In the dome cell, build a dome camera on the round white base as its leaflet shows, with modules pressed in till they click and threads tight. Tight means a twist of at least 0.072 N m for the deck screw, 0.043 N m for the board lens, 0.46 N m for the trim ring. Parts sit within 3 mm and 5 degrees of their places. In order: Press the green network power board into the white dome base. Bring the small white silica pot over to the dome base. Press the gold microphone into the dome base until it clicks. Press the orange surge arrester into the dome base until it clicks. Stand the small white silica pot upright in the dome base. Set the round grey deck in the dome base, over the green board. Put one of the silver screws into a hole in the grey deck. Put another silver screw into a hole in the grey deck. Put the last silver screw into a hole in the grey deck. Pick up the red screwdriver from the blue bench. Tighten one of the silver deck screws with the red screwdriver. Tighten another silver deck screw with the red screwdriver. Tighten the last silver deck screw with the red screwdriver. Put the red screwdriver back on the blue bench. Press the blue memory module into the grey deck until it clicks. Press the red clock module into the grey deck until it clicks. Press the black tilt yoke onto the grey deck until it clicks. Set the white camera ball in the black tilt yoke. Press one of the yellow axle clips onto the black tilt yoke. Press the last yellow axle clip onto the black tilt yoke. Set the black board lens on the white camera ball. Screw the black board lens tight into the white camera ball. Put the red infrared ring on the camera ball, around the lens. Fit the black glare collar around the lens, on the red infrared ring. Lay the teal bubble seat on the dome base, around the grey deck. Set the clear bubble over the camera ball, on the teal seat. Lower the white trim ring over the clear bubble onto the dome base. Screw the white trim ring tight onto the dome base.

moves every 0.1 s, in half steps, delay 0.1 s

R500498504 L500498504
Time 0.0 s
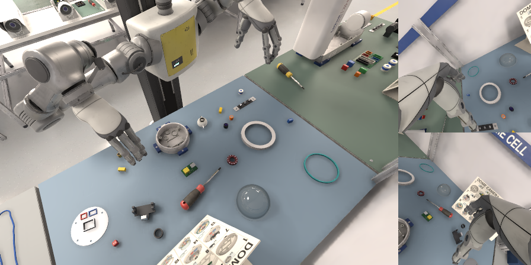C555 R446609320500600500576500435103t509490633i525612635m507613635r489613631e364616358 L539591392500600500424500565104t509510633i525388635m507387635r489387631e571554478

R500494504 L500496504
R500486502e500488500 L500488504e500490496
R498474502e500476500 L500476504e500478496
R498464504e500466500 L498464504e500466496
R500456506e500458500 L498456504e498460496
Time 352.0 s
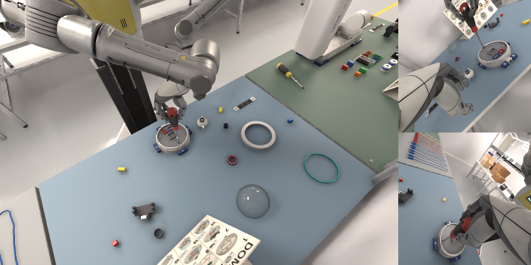C555 R473624355500600499402500518026t515528634i525569635m507571635r489565632e419549357 L489651415500600500461500592042t514478634i526420635m507420635r489456571e542552473

R494502500502614498500t493518495
R492502500502614498500t493518495e436520446
R492502502502614498500t493518495
R494502502502614498500t493518495
R496502502502614498500t493518495
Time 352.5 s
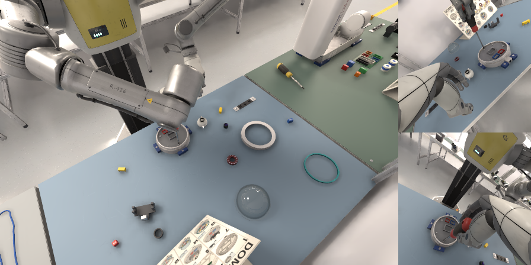C555 R472624355499600499465501594026t515528634i525569635m507570635r489565632e404555344 L488651415500600500461500592042t514478634i526420635m507420635r489456571e542552473

R496502502502616496500t493518495
R496502504502616496500t493518495
R496502504502614496500t493518495m500495499
R496502502502614496500t493518495e430438492
R498502502502614496500t493518495
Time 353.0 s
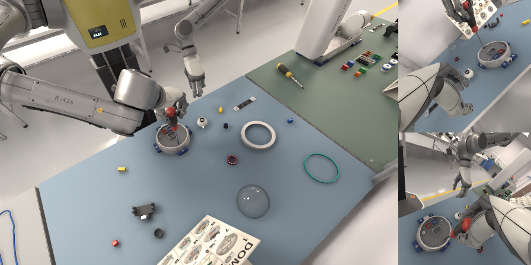C555 R472624356498600500563501578026t515528634i525569635m507570635r489565632e378548333 L488651415500600500461500592042t514478634i526420635m507420635r489456571e542552474

R498502504502606496500t493518495
R498502506500588498500t493518495
R498500502500562498500t493518495
R498500500498530498500t493518495
Rt493518495
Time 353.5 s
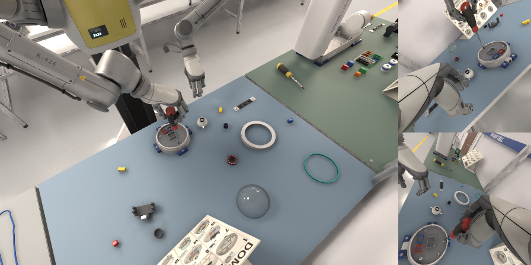C555 R473624356500600502600500504026t515528634i525569635m507571635r489565632e380520344 L488651415500600500461500592042t514478634i526420635m507420635r489456571e542552473

Rt493518495
R494500500500500500500t493518495m500494498
Rt493518495
Rt493518495
Rt493518495
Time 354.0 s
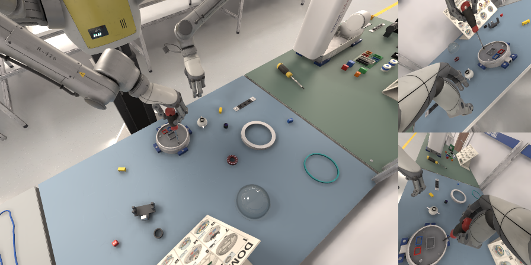C555 R472624356501600501600499500026t515528634i525569635m507571635r489565632e381518345 L488651415500600500461500592042t514478634i526420635m507420635r489456571e542552473

Rt493518495
R498502500t493518495
R498500500t493518495
R498496502t493518495
R498492502t493518495
R498488502t493518495
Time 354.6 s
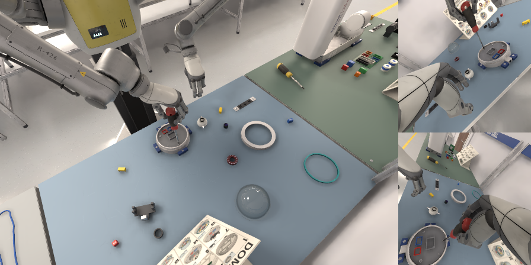C555 R473624356501600501600499501026t515528634i525569635m507571635r489565632e381517345 L488651415500600500461500592042t514478634i526420635m507420635r489456571e542552473

R496484502500490500500t493518495
R496484502500464500500t493518495
R496488500500436500500t493518495
R496494494500410500500t493518495
R496498492500394500500t493518495
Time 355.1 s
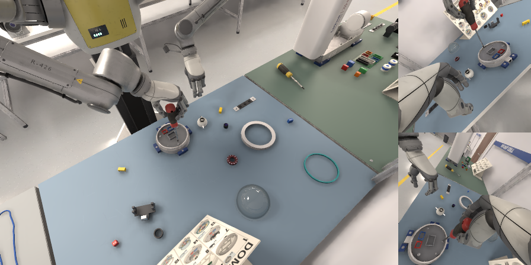C555 R472621356500600500595500533026t515528634i525569635m507571635r489565632e375528339 L488651415500600500461500592042t514478634i526420635m507420635r489456571e542552473

R496498496502386500500t493518495
R498496502502386500500t493518495
R500496504502386500500t493518495
R500498502500386502500t493518495
R500498502500386502500t493518495
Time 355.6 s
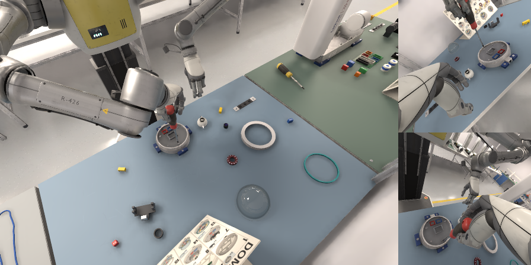C555 R472621355501600500521499598026t515528634i525569635m507571635r489565632e384552335 L488651415500600500461500592042t514478634i526420635m507420635r489456571e542552473

R500498500500386502500t493518495
R500498502498386502500t493518495e614500568
R500496502496386502500t493518495
R500494504496386502500t493518495
R500496504496386504500t493518495
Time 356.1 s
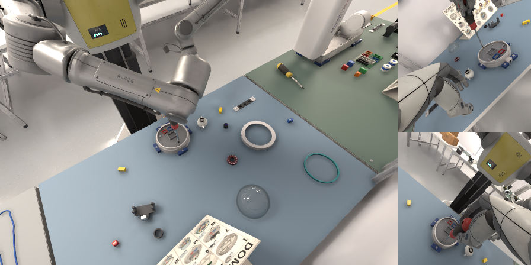C555 R473621355501600501427500569026t515528634i525569635m507571635r489565632e410554348 L489651415500600500461500592042t514478634i526420635m507420635r489456571e542552473

R500496502496386502500t493518495e550454554
R498496502498386502500t493518495
R498496502498386502500t493518495e516436536
R498496502498386500500t493518495
R498494502498386500500t493518495
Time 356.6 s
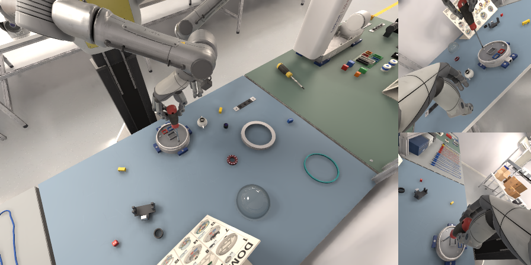C555 R473621355500600500404500473026t515528634i525569635m507571635r489565632e419541359 L489651415500600500461500592042t514478634i526420635m507420635r489456571e542552473

R498494502498386500500t493518495
R496496502498386500500t493518495
R496498504498386500500t493518495e452460476
R496496504498388500500t493518495
R498496504500388500500t493518495
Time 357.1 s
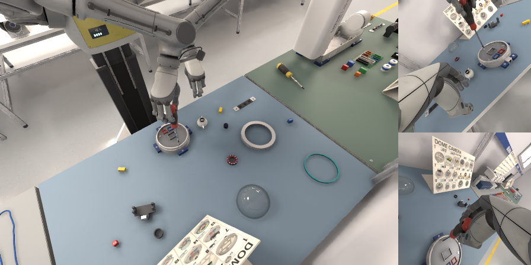C555 R473621355501600500475500403026t515528634i525569635m507571635r489565632e411526358 L489651415500600500461500592042t514478634i526420635m507420635r489456571e542552473

R496496504500388500500t493518495
R496496504500386498500t493518495e414488454
R494498502502386498500t493518495
R492498502502392498500t493518495
R492500502502404498500t493518495e424518460
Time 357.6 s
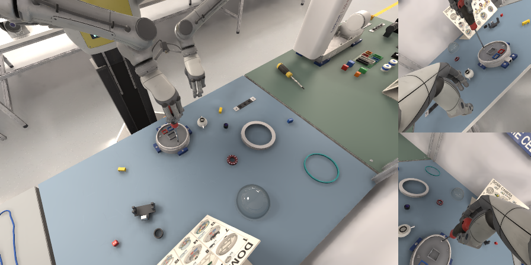C555 R473621356500600500570500429026t515528634i525569635m507571635r489565632e391521347 L488651415500600500461500592042t514478634i526420635m507420635r489456571e542552473

R494500500502414498500t493518495
R496500502502422498500t493518495
R498500500502428498500t493518495
R500500496504446498500t493518495
R498500496504474496500t493518495
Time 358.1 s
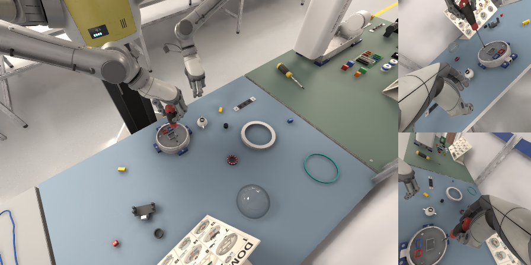C555 R472622356499600499600501494026t515528634i525569635m507571635r489565632e375528338 L489651415500600500461500592042t514478634i526420635m507420635r489456571e542552473

Rt493518495
Rt493518495
Rt493518495
Rt493518495
Rt493518495
